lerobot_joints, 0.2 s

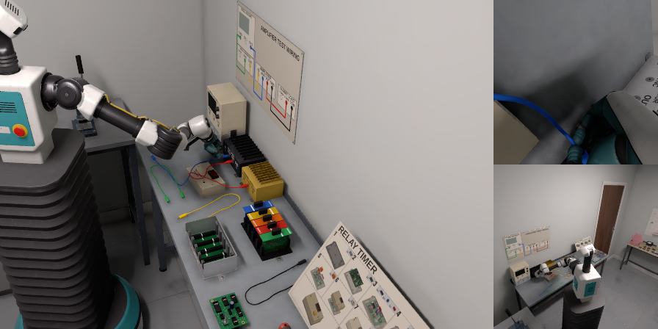R joints -22 62 90 38 -46 -29, 324 -641 27, -10 -66 -75, 81 38 -44, 0, tips 18 37 106, 19 51 108, 6 43 71, -10 40 63, -21 39 57. Torso joints 451. Base. Camera -1359 -787 1207, 81 2 -58, 4 -100 3
{"j1.pos": -21.6, "j2.pos": 62.4, "j3.pos": 89.9, "j4.pos": 37.6, "j5.pos": -45.6, "j6.pos": -29.2, "grip.pos": 0, "thumb_x.pos": 17.7, "thumb_y.pos": 37.1, "thumb_z.pos": 106.2, "index_x.pos": 19.2, "index_y.pos": 51.3, "index_z.pos": 107.6, "middle_x.pos": 6.0, "middle_y.pos": 43.5, "middle_z.pos": 71.0, "ring_x.pos": -9.6, "ring_y.pos": 40.1, "ring_z.pos": 62.9, "little_x.pos": -21.5, "little_y.pos": 39.2, "little_z.pos": 56.9, "t1.pos": 451.3, "forward.pos": 0.0, "left.pos": 0.0, "turn_left.pos": 0.0}

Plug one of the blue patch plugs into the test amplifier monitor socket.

{"j1.pos": -21.2, "j2.pos": 62.3, "j3.pos": 89.4, "j4.pos": 38.0, "j5.pos": -45.6, "j6.pos": -29.9, "grip.pos": 0, "thumb_x.pos": 17.7, "thumb_y.pos": 41.5, "thumb_z.pos": 103.7, "index_x.pos": 19.6, "index_y.pos": 47.3, "index_z.pos": 105.2, "middle_x.pos": 5.8, "middle_y.pos": 43.4, "middle_z.pos": 71.0, "ring_x.pos": -9.6, "ring_y.pos": 41.1, "ring_z.pos": 61.9, "little_x.pos": -21.4, "little_y.pos": 40.2, "little_z.pos": 56.1, "t1.pos": 451.3, "forward.pos": 0.0, "left.pos": -0.1, "turn_left.pos": 0.0}
